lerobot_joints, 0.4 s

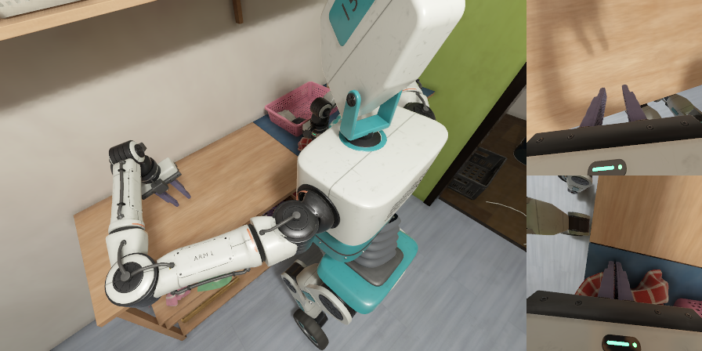R joints 109 49 -124 129 -92 68 -14, 339 -201 13, 0 0 -100, 100 1 0, 3. L joints 97 72 -85 97 104 -93 17, 453 365 151, 5 -22 -97, -17 -96 21, 35. Torso joints 302. Base. Camera -118 419 773, 54 -38 -75, -66 -75 -9
{"right_j1.pos": 109.3, "right_j2.pos": 49.4, "right_j3.pos": -123.9, "right_j4.pos": 129.4, "right_j5.pos": -92.4, "right_j6.pos": 67.7, "right_j7.pos": -13.5, "right_grip.pos": 3, "left_j1.pos": 96.8, "left_j2.pos": 71.7, "left_j3.pos": -84.7, "left_j4.pos": 96.6, "left_j5.pos": 103.7, "left_j6.pos": -93.0, "left_j7.pos": 17.4, "left_grip.pos": 28, "t1.pos": 302.2, "forward.pos": 0.0, "left.pos": 0.0, "turn_left.pos": 0.0}

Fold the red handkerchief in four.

{"right_j1.pos": 111.7, "right_j2.pos": 53.4, "right_j3.pos": -121.0, "right_j4.pos": 129.8, "right_j5.pos": -87.3, "right_j6.pos": 68.1, "right_j7.pos": -18.0, "right_grip.pos": 0, "left_j1.pos": 96.1, "left_j2.pos": 71.5, "left_j3.pos": -84.4, "left_j4.pos": 94.8, "left_j5.pos": 106.1, "left_j6.pos": -92.8, "left_j7.pos": 16.2, "left_grip.pos": 28, "t1.pos": 302.1, "forward.pos": 0.0, "left.pos": 0.0, "turn_left.pos": 0.0}
